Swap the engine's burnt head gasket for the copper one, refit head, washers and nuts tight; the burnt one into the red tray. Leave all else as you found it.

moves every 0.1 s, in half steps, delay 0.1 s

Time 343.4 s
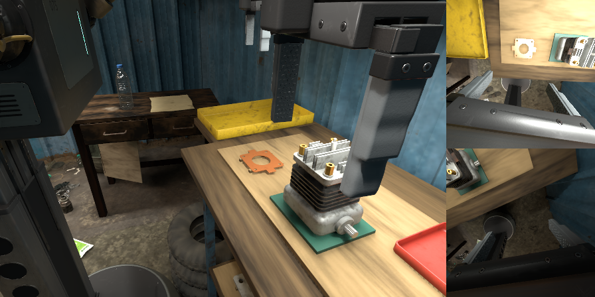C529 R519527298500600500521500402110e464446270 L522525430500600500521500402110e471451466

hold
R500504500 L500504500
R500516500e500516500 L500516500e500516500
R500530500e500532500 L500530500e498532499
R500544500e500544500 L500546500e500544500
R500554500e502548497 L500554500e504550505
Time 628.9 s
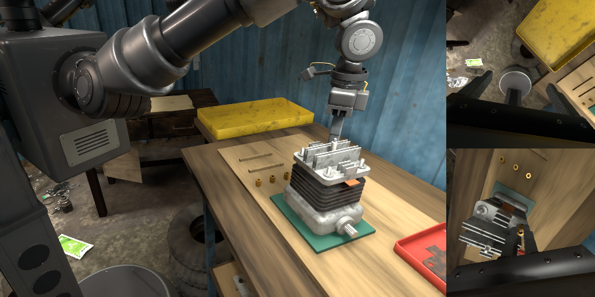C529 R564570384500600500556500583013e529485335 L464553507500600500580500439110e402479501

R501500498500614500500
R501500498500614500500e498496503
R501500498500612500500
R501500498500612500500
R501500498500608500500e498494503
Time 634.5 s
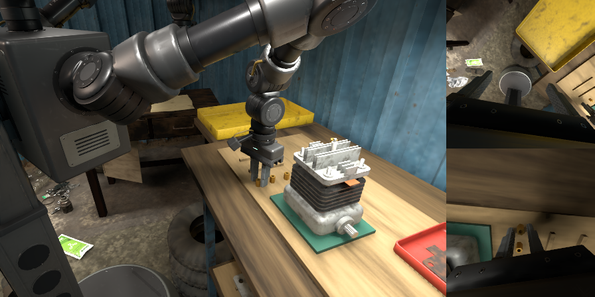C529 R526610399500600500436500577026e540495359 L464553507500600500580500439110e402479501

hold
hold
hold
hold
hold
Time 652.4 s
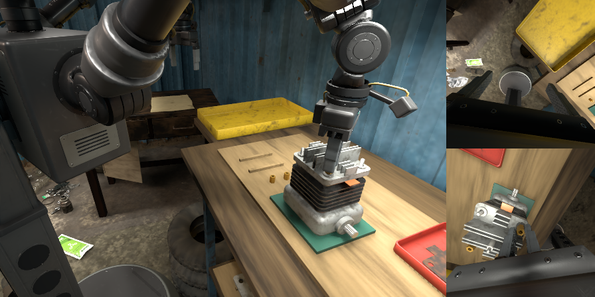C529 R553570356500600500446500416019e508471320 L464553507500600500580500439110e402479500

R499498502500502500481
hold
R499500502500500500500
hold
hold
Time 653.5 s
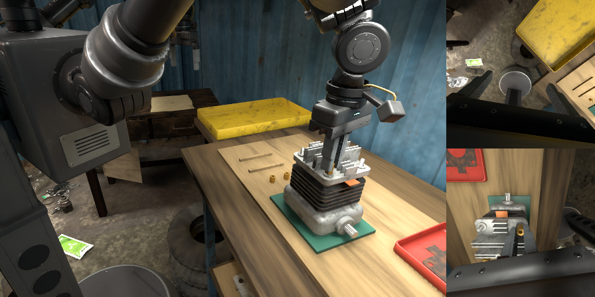C529 R553570357500600500412500452013e509473319 L464553507500600500580500439110e402479500

R500500500500614500500
R500500500500612500500
R500500500500612500500
R500500500500614500500
R500500500500614500500
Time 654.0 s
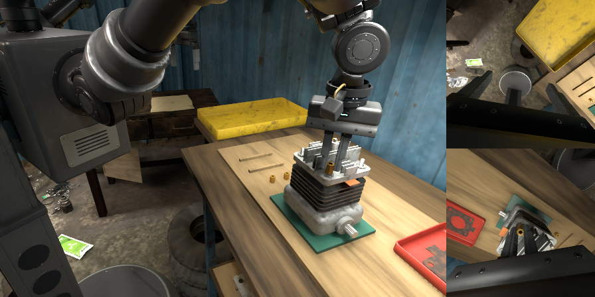C529 R553570357500600500413500549013e511477315 L464553507500600500580500439110e402479500

R500500500500612500500
R500500500500612500500
R500500500500612500500
R500500500500612500500
R500500500500614500500
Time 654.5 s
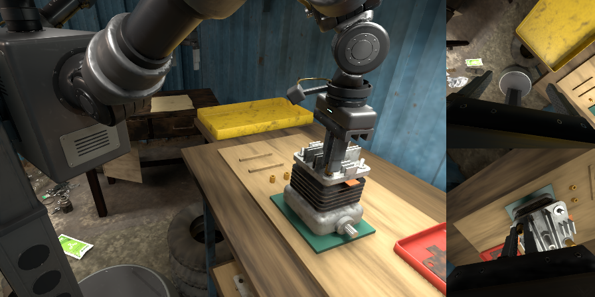C529 R553570357500600500495500600013e512481313 L464553507500600500580500439110e402479500

R500500500500614500500
R500500500500614500500e499496502
R500500500500612500500e495484508
R500500500500614500500
R500500500500612500500
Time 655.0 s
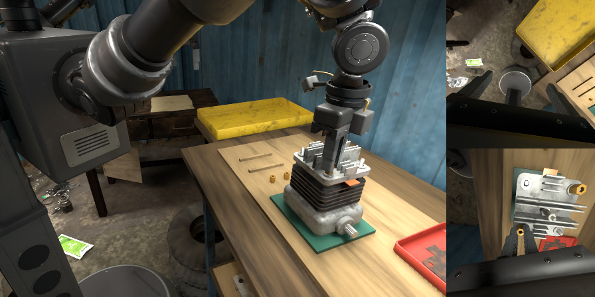C529 R553570357500600500582500558013e513481312 L464553507500600500580500439110e402479500

R500500500500612500500
R500500500500612500500e497492505
R500500500500614500500e496486507
R500500500500612500500
R500500500500612500500
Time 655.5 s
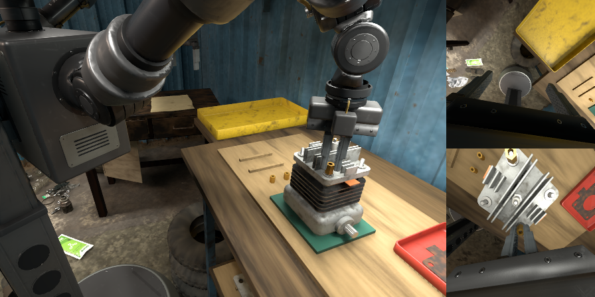C529 R553570357500600500592500462013e513481313 L464553507500600500580500439110e402479500

R500500500500606500510
R500500500500568500506
R500500500500528500500
hold
R499498502e495492504
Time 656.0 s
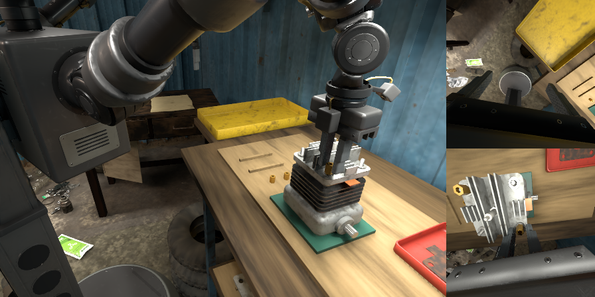C529 R553570356500600500545500411019e514484311 L464553507500600500579500439110e402479501

R500482500e485474509
R498466499500492500500e481466511
R498470499500454500500e485472509
R497488501500414500500e490482508
R500500500500392500500e492486509
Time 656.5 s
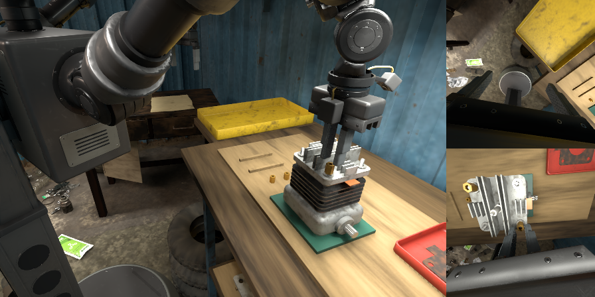C529 R552565357500600500556500417019e511478313 L464553507500600500580500439110e402479501

R500502500500388500500
R500500500500388500500
R500498500500386500500
R500498500500386500500
R500500500500388500500
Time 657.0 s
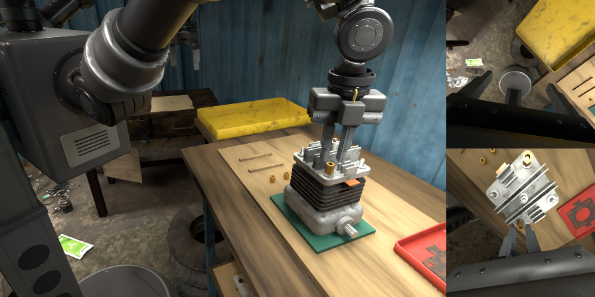C529 R553565357500600500600500501019e509475315 L464553507500600500580500439110e402479500

R500500500500388500500e491482513
R500500500500388500500
R498498499500388500500
R499498502500386500500
R499500502500386500500
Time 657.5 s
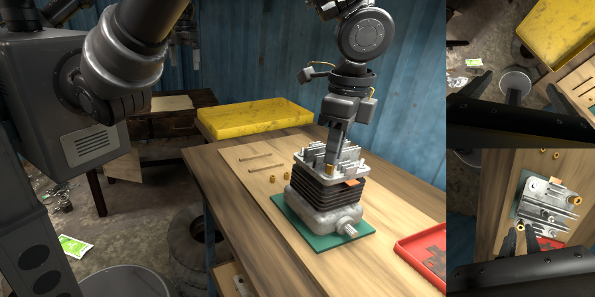C529 R553565357500600500553500585019e507471318 L464553507500600500580500439110e402479500

R500500500500388500500
R500500500500388500500
R498498499500388500500e498498499
R498498499502386501500e504512486
R500500500502386501500
